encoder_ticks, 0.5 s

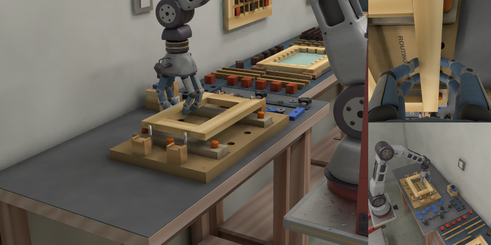R joints -6 17 112 0 52 5, 784 47 56, -1 0 -100, 100 1 -1, 35, tips 19 -25 145, 18 26 146, -18 26 145, -18 -25 146. Torso joints 324. Base. Camera -60 1215 531, 55 -77 -34, -82 -57 -5
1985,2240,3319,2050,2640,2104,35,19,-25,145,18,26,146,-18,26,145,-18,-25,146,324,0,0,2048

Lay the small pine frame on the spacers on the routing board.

1985,2255,3320,2052,2636,2103,20,19,8,129,18,-22,117,-18,-21,119,-18,21,119,324,0,0,2048
